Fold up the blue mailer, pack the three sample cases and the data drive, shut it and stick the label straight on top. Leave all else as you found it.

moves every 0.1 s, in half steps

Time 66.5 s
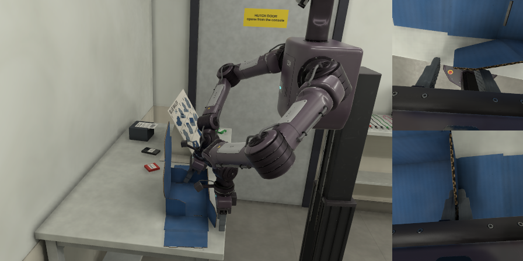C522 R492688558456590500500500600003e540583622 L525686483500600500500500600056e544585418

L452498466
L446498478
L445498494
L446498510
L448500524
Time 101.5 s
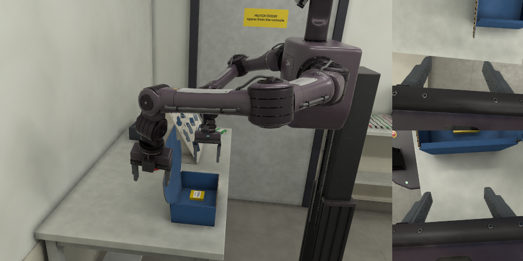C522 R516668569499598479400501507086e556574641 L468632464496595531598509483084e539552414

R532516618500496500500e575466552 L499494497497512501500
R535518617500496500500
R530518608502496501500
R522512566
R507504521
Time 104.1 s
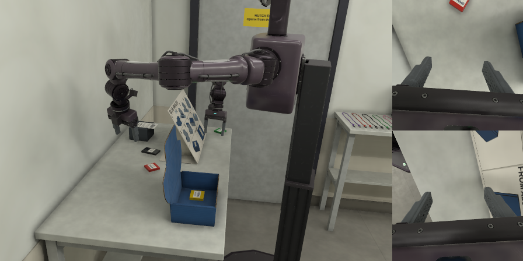C522 R530672663493598481407500537086e596566698 L433632555508595529585509447084e483552486

B538452438
B535455443
B531461449
B526467457
B521475466
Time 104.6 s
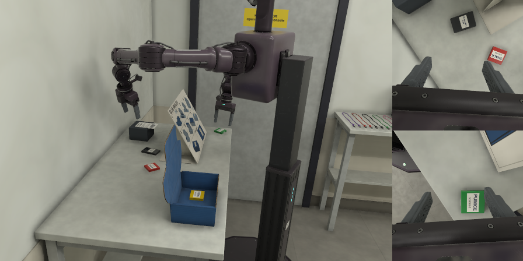C522 R545672703489598482417501555086e617566722 L427632617513596526571509431084e462552538

B515483477
B508491488
hold
hold
hold
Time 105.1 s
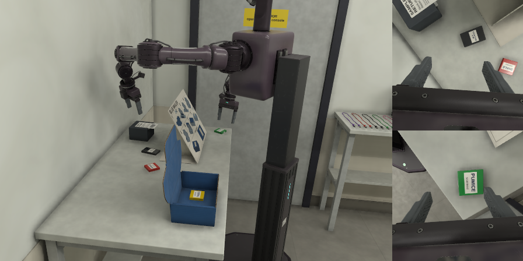C522 R549672710488598483419500559086e622566726 L428632629515595526568509428084e459552550

hold
hold
hold
hold
hold
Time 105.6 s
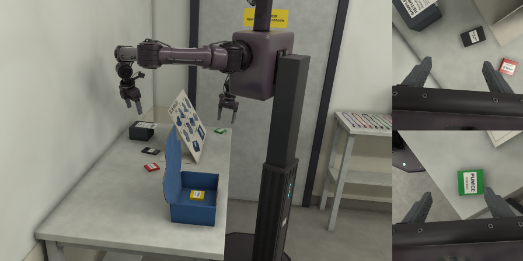C522 R549672710488598483419500559086e621566726 L428632630515595526568509428084e459552551

hold
R475510506 L521540501497530501500
R454520513500502500500 L538582509494560504500
R464516511 L540598515493570505500
L540596513493572505500
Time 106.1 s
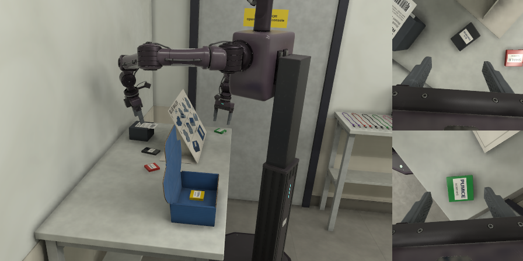C522 R542675712488598483420501560086e615569728 L434647631520597516538507408084e457555560

R501498498501500503500 L545594508493572505500
L545592504493572505500
L542592505493574505500e510530594
L535586506494570504500
R500498500 L520550505496542503500
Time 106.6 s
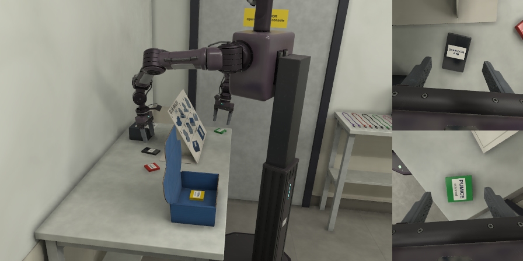C522 R542675712487598483420500560086e615569728 L445673634520598494469501405084e460564582

L506516501499514502500
hold
hold
hold
hold
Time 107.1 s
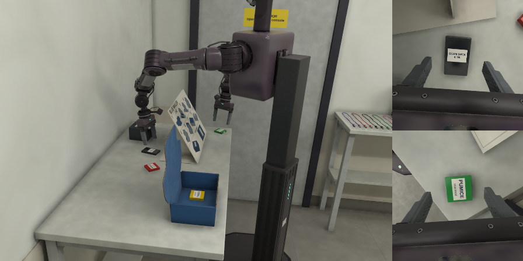C522 R542675712487598483420500560086e616569728 L446675634519598493463500407084e460564583

R500500500
L500498500
R499500497
hold
hold
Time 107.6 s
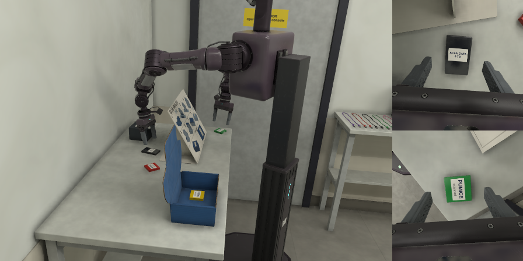C522 R542675712487598483420500560086e615570728 L445675634519598493463500407084e460564584

hold
R503524499 L501526498500498500500
R503550499 L500552500
R503550499 L501552498500498500500
R501534498 L501536498
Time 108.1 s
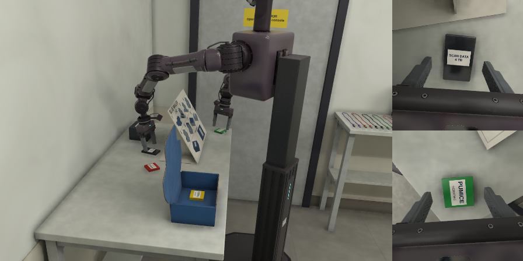C522 R542684712488598483420500560086e613573727 L445684635519598493465500406084e462570587

R502528496 L502528496
R502524496 L502524496
R504514497 L502514496
L501504498
hold
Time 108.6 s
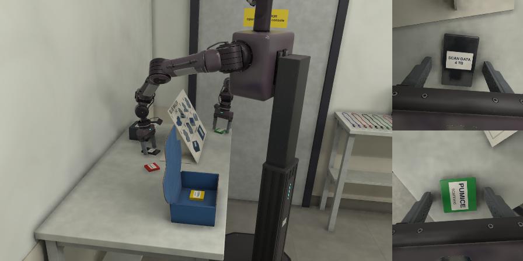C522 R542689712487598483420500560086e611575727 L445689635519598493465500407084e464574589

R499498497500500500460 L502498496500500500460
R499498497500500500460 L502498496500500500460
R501498498500500500460 L502498496500500500460
hold
R501498498500500500460 L502498496500500500460
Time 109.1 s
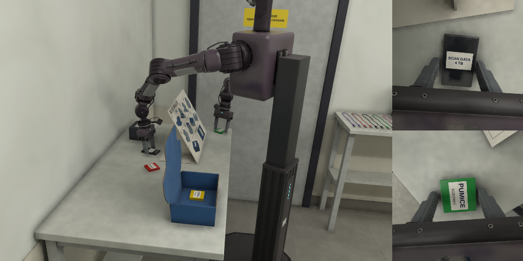C522 R542689712487598483420500560059e611575727 L445689635519598493464500407054e464574590

R501498498500500500460 L502498496500500500460
R501498498500500500460 L501498498500500500490
R501498498502500501490 L501498498500500500490
R501498498502500501490 L502498496500500500490
R502498496500500500490
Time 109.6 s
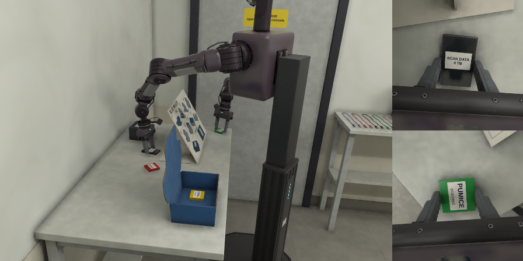C522 R542689712487598484420499560055e611575727 L445689635519598492464500407053e464574590

R502492496 L502492496
R501458498 L502458496
R499420497 L502420496
R502402496e520458505 L502402496
R504410497 L503408495
